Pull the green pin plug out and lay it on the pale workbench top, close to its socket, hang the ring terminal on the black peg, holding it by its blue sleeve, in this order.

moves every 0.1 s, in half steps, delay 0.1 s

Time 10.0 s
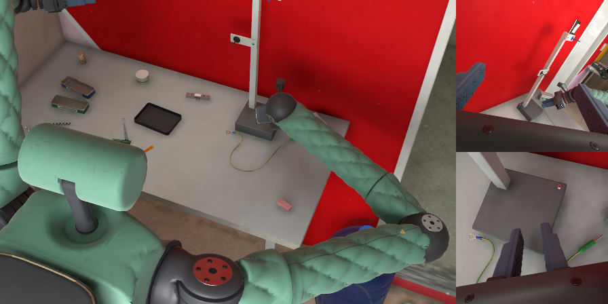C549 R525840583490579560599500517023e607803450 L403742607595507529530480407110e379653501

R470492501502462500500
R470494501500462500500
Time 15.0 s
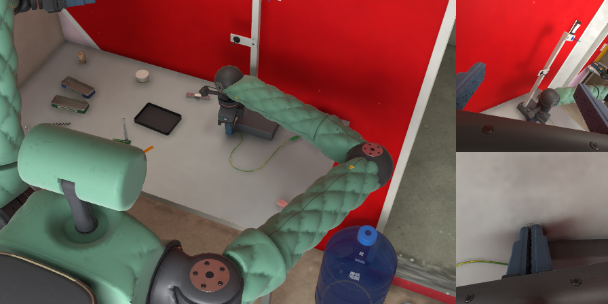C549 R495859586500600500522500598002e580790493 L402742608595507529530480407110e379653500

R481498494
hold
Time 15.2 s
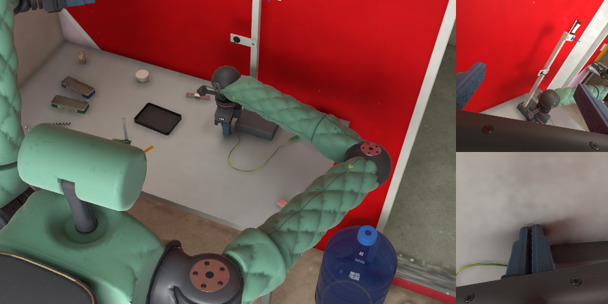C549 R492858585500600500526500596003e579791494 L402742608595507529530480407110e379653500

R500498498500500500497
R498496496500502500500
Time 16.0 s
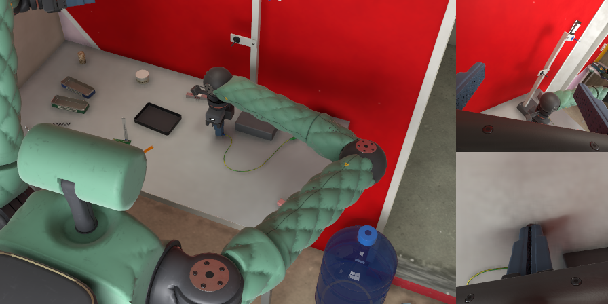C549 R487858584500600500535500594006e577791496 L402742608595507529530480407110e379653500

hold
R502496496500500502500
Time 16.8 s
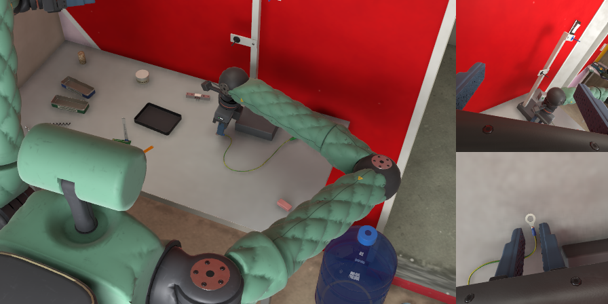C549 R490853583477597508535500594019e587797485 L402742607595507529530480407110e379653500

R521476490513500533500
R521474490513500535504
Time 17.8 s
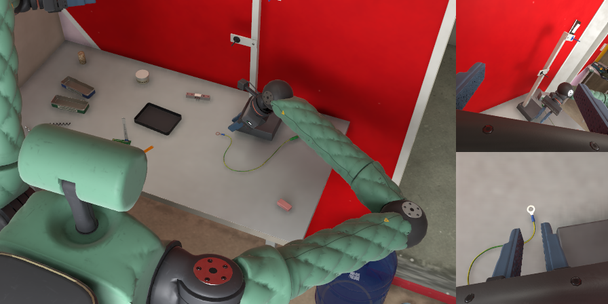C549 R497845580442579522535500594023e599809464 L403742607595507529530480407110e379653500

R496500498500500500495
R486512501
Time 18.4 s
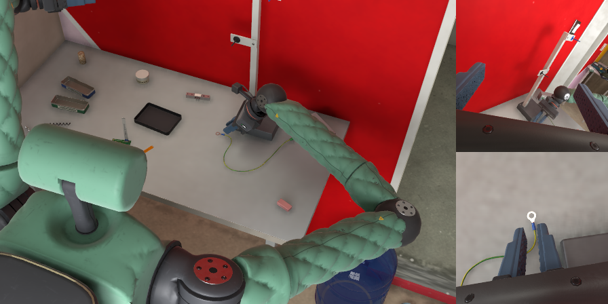C549 R491852582442579521534500594015e595813467 L403742608595507529530480407110e379653500

R480528504502498500500e484516518
R492516501e491510509
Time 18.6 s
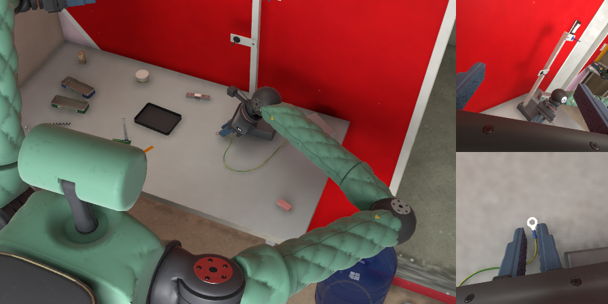C549 R489855583442579520533500594015e594814468 L403742608595507529530480407110e379653500

R496508498
R500500500500500500500
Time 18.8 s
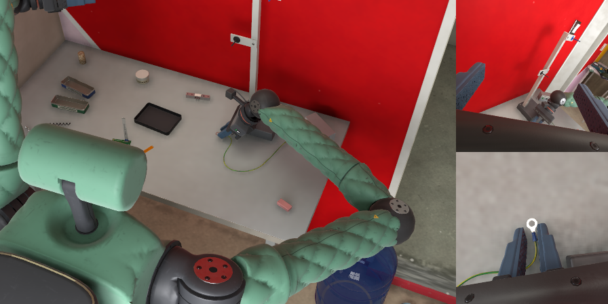C549 R489857583442579521533500594015e594814469 L403742607595507529530480407110e379653500

hold
hold
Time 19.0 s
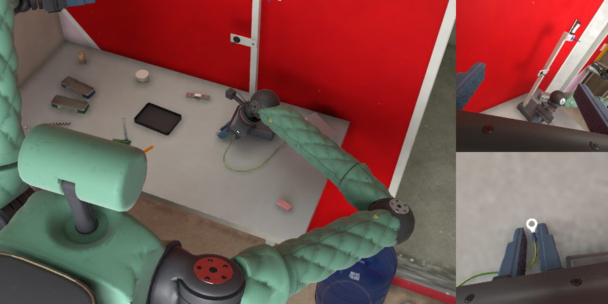C549 R489857583442579520533500594015e594814469 L402742607595507529530480407110e379653500

R500500498500500500485
hold
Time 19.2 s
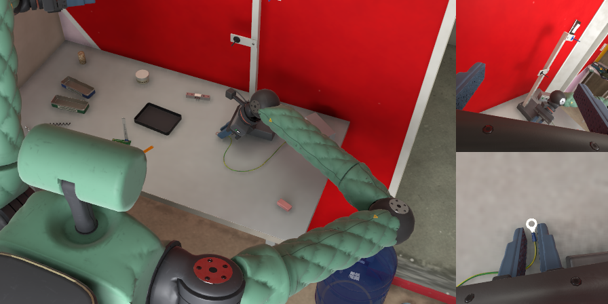C549 R489857583442579520533500594015e594814469 L402742607595507529530480407110e379653500

hold
hold
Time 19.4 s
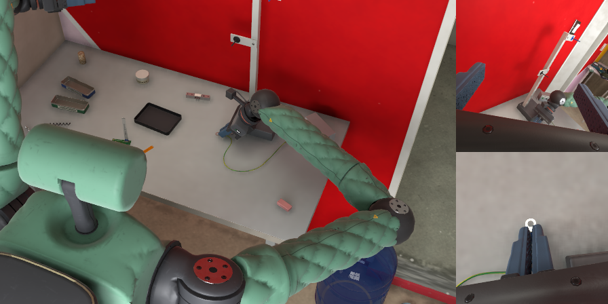C549 R489857583442579520533500594003e594814469 L403742607595507529530480407110e379653500

hold
R498492498
R498482498
R498466498
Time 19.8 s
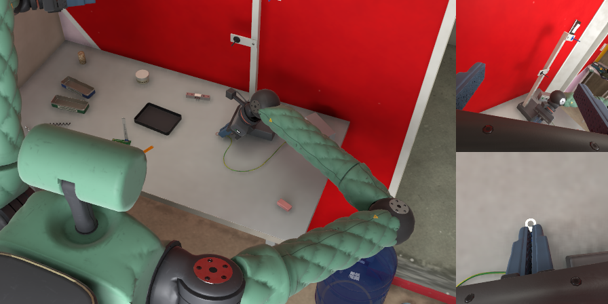C549 R489857583442579520533500594003e594814469 L403742608595507529530480407110e379653500

R500458498
R500458498
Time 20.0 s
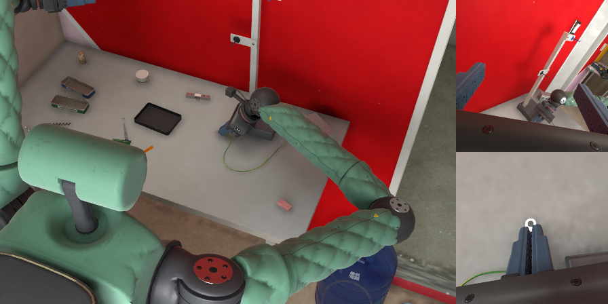C549 R489854583442579520533500594003e594813469 L403742608595507529530480407110e379653500

R500466498
R500478498
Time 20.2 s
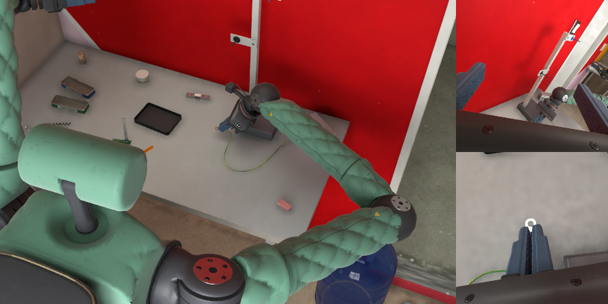C549 R489849583442579520533500594003e594811470 L403742607595507529530480407110e379653500

hold
hold
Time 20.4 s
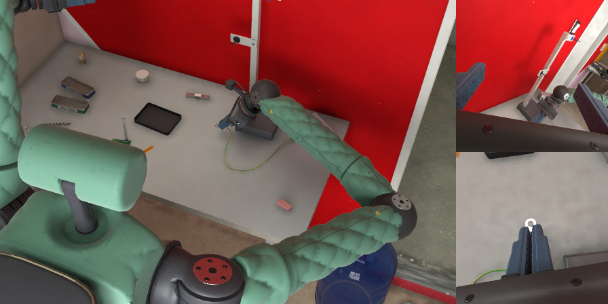C549 R489848583442579520533500594003e594810470 L403742607595507529530480407110e379653500

hold
hold
R500496498
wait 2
R502484500508500497500
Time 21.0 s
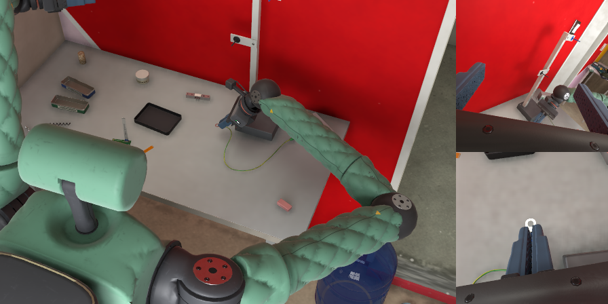C549 R489847583442579520533500594003e594810470 L403742607595507529530480407110e379653500

R504472500516500496500
R508460499522500494500
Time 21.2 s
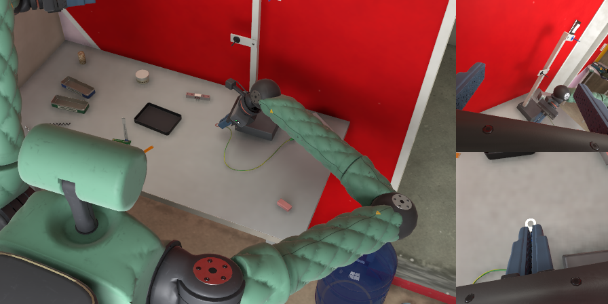C549 R489847583442579522533498594003e595810470 L403742608595507529530480407110e379653500

R510456499525500492500
R512446499529500489500
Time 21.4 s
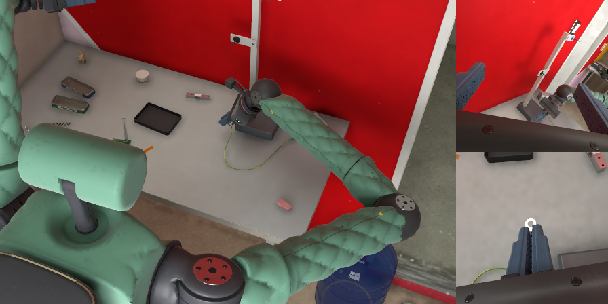C549 R490843584444578527533490594003e596808468 L403742608595507529530480407110e379653500

R516442498533500489500
R518438498535500489500
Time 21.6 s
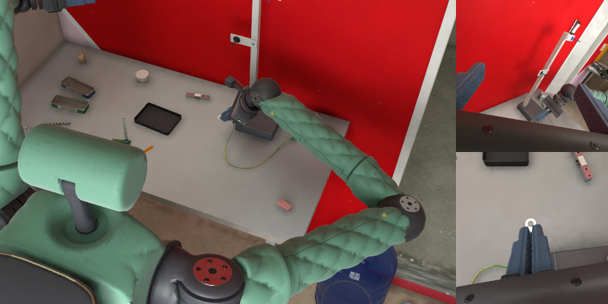C549 R492836584448576538532476592003e600805464 L403742607595507529530480407110e379653500

R518438498535500489500
R520440498535500489500e519482472
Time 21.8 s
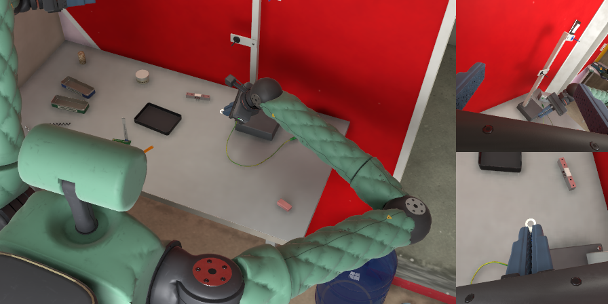C549 R494830584451573548531463588003e602803461 L403742607595507529530480407110e379653500

R520440496535500491500
R522436496535500491500
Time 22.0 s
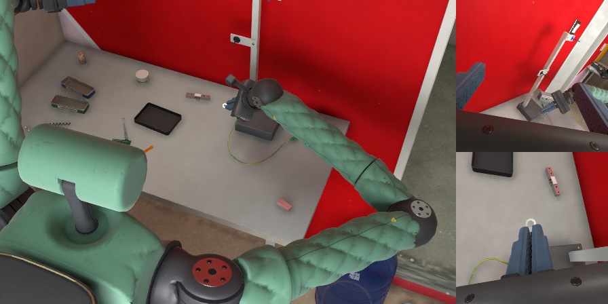C549 R495826584453570554529454584003e603802459 L403742607595507529530480407110e379653500

R520438496535500489500
R520436496537500488500
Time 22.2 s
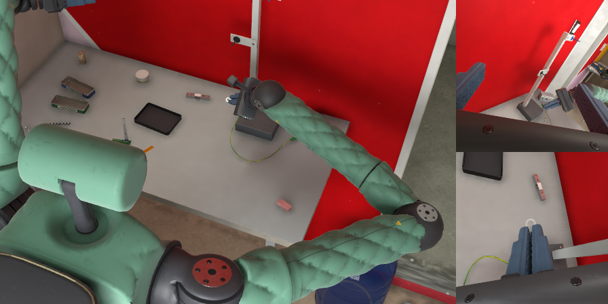C549 R497819583455564563527443578003e605800456 L403742607595507529530480407110e379653500

R518436496535500489500
R518436496535502489500
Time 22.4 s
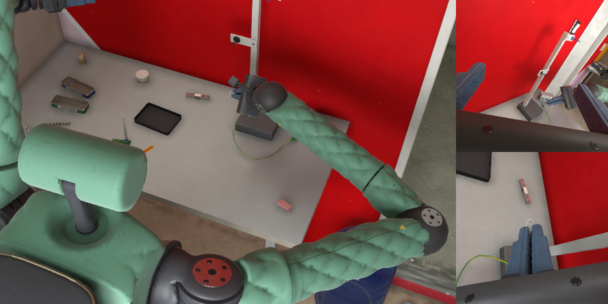C549 R500813583458557571525432569003e607800452 L403742607595507529530480407110e379653500

R518436496535500489500
R518436494535500489500e510504475
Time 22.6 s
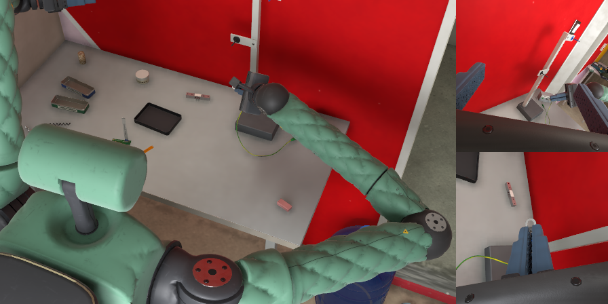C549 R502806583461549578522423560003e608800449 L403742607595507529530480407110e379653500

R518436496535500489500e506508479
R514436501537500488500e503512486
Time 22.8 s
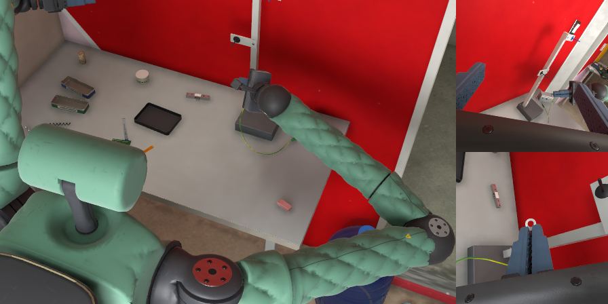C549 R504800583462541583518415550003e609800446 L403742607595507529530480407110e379653500

R511438505535500489500e499516494
R505442510533500491500e494520503
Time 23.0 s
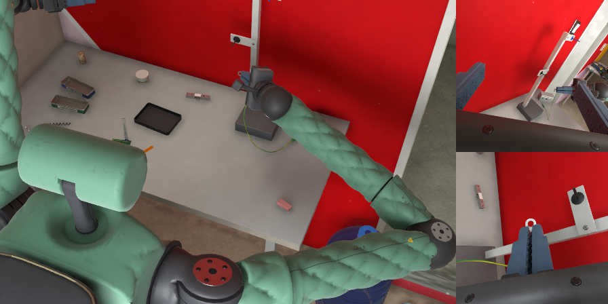C549 R506793583464531588515409538003e610801444 L403742607595507529530480407110e379653500

R501450512529500491500
R499458514524502494500
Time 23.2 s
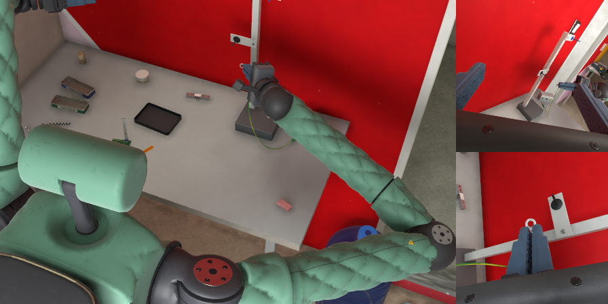C549 R507787584465522591511404527003e610802444 L403742607595507529530480407110e379653500

R497466512518502494500
R497480506512500497500
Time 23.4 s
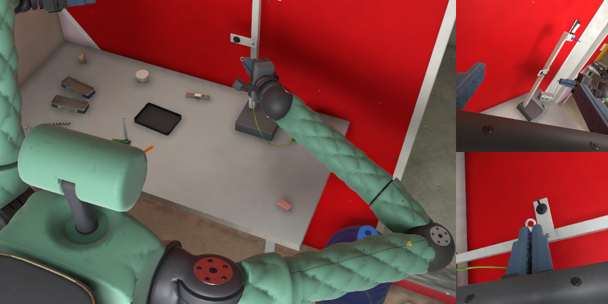C549 R507783585465515593509402519003e609804445 L403742607595507529530480407110e379653501

R496492500
hold
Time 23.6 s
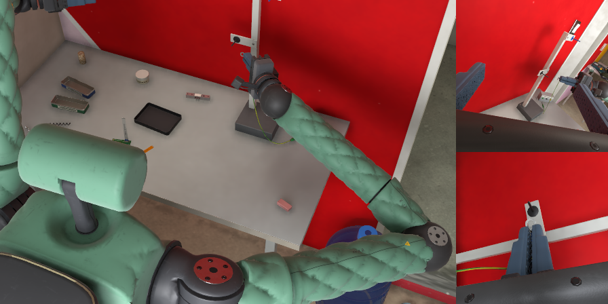C549 R507781586466511593507401514003e608806445 L403742607595507529530480407110e379653500

hold
hold
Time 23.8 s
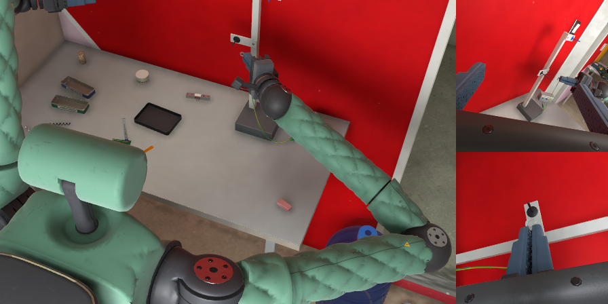C549 R507781586466510593507401514003e608806445 L403742607595507529530480407110e379653500

L498498498
R496496500
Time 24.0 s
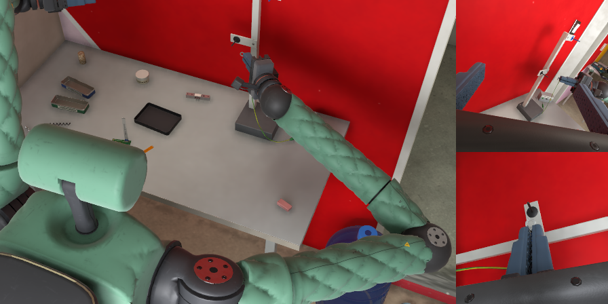C549 R507781586466510593507401514003e608806445 L403742607595507529530480407110e379653500

R494496501
hold
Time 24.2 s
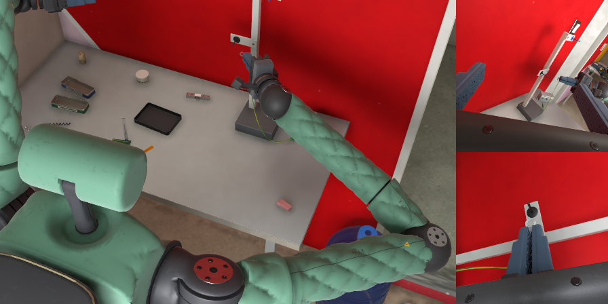C549 R507781586466510593507401514003e608806446 L403742607595507529530480407110e379653500

hold
hold
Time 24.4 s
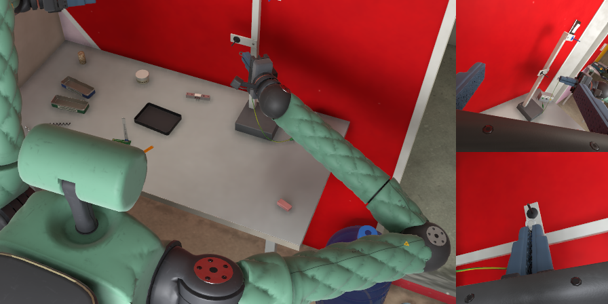C549 R506781587466510593507401514003e608806446 L403742607595507529530480407110e379653500

hold
hold
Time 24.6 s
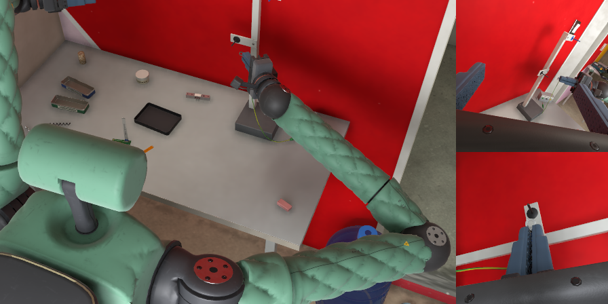C549 R506781587466510593507401514003e608806446 L403742607595507529530480407110e379653500

hold
hold
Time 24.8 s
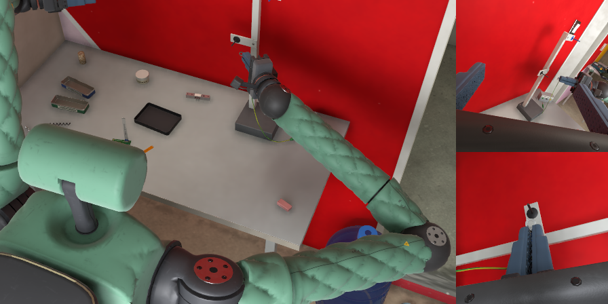C549 R506781587466510593507401514003e608806446 L403742607595507529530480407110e379653500

hold
hold
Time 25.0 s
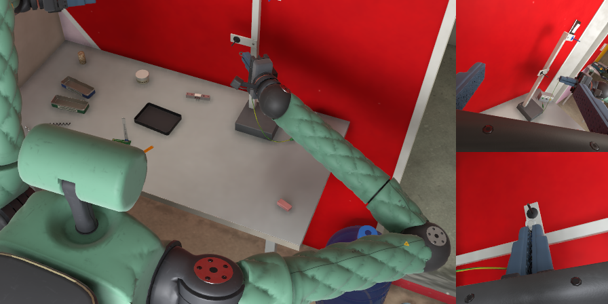C549 R506781587466510593507401514003e608806446 L403742607595507529530480407110e379653500

hold
hold
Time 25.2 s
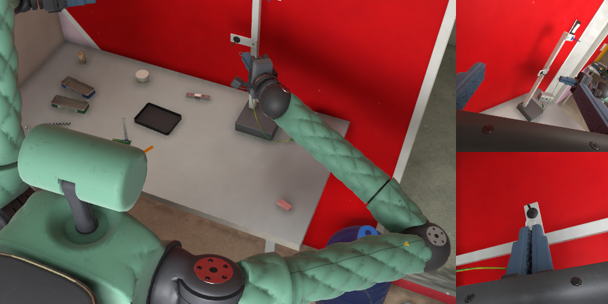C549 R506781587466510593507401514003e608806446 L403742607595507529530480407110e379653500

hold
hold
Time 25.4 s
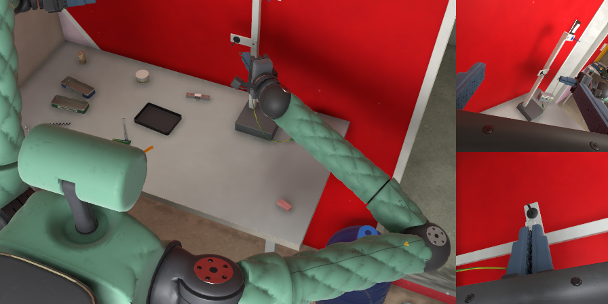C549 R506781587466510593507401514003e608806446 L403742607595507529530480407110e379653500

hold
hold
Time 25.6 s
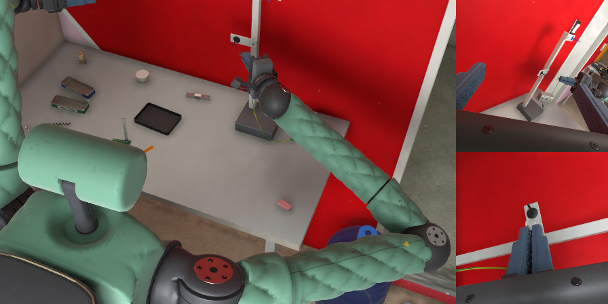C549 R506781587466510593507401514003e608806446 L403742607595507529530480407110e379653500

hold
hold
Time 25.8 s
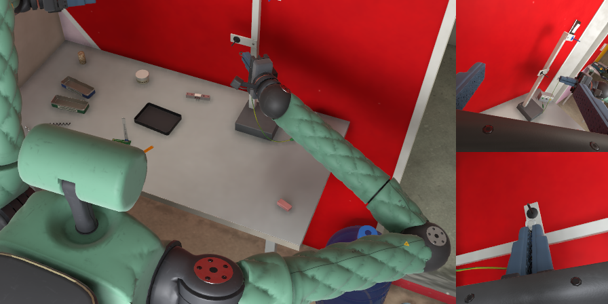C549 R506781587466510593507401514003e608806446 L403742607595507529530480407110e379653500

hold
hold
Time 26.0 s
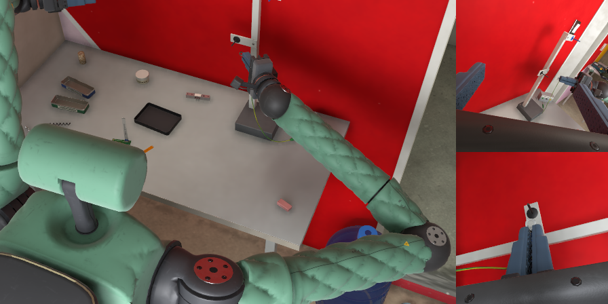C549 R506781587466510593507401514003e608806446 L403742607595507529530480407110e379653500

hold
hold
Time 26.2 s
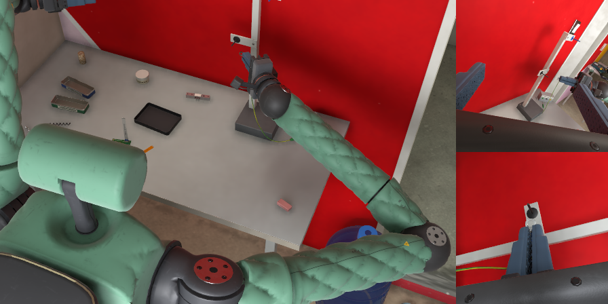C549 R506781587466510593507401514003e608806446 L403742607595507529530480407110e379653500

hold
hold
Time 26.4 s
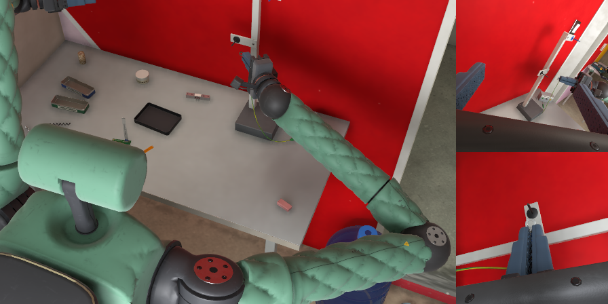C549 R506781587466510593507401514003e608806446 L403742607595507529530480407110e379653500

hold
hold
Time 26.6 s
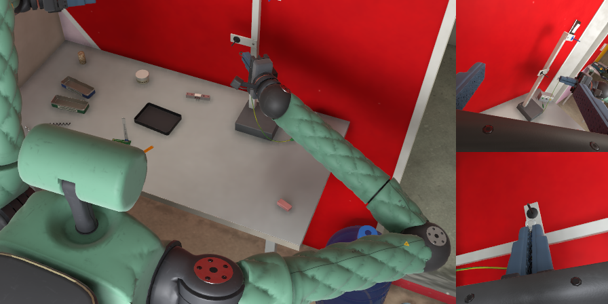C549 R506781587466510593507401514003e608806446 L403742607595507529530480407110e379653500

hold
hold
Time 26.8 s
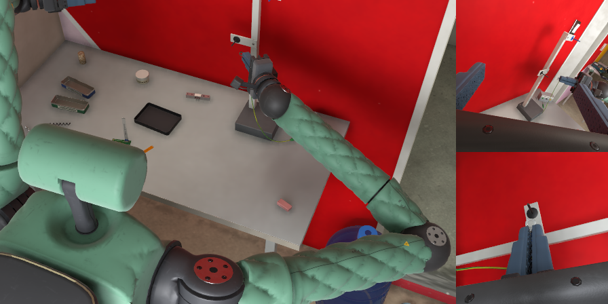C549 R506781587466510593507401514003e608806446 L403742607595507529530480407110e379653500

hold
hold
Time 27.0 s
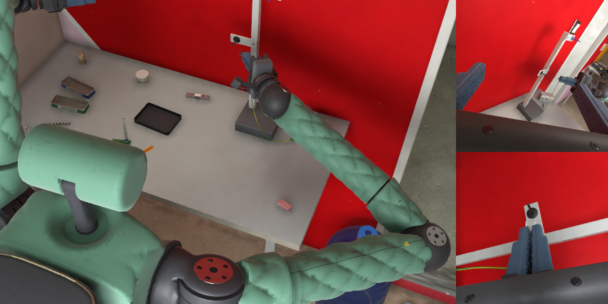C549 R506781587466510593507401514003e608806446 L403742607595507529530480407110e379653500

hold
hold
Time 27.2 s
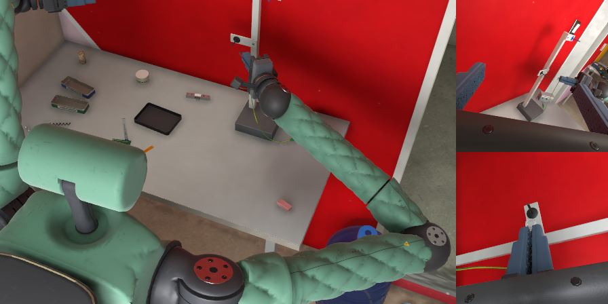C549 R506781587466510593507401514003e608806446 L403742607595507529530480407110e379653500

hold
hold
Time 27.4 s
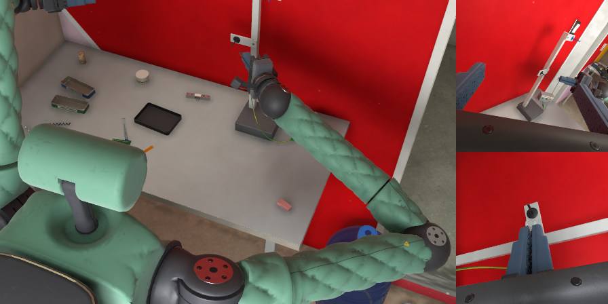C549 R506781587466510593507401514003e608806446 L403742607595507529530480407110e379653500

hold
hold
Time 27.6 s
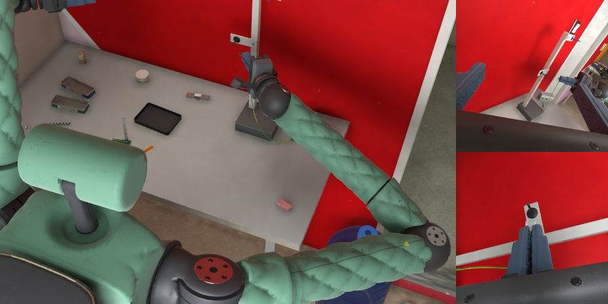C549 R506781587466510593507401514003e608806446 L403742607595507529530480407110e379653500

hold
R489498507502500498500
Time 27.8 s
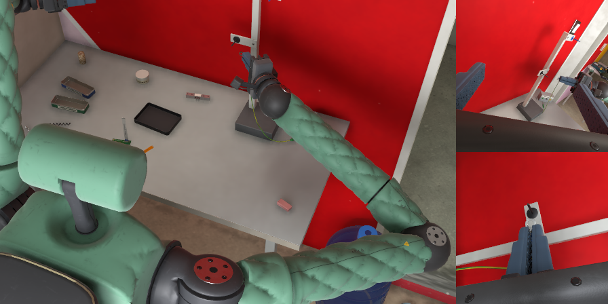C549 R506781587466510593507401514003e608806446 L403742607595507529530480407110e379653500

R477500516504500498500
R468502525504502498500
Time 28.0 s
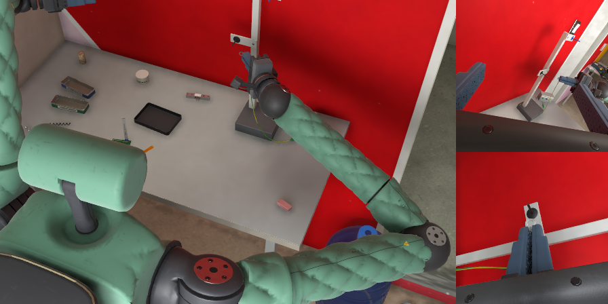C549 R506781587466510593507401513003e607807447 L403742607595507529530480407110e379653500

R465502530506502497500
R471500529506502497500e478518540
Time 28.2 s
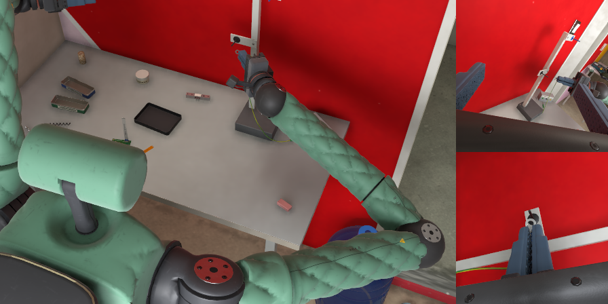C549 R503781590466509594506401512003e605809451 L403742607595507529530480407110e379653500

R482500524e483510530
R494498517502500500500
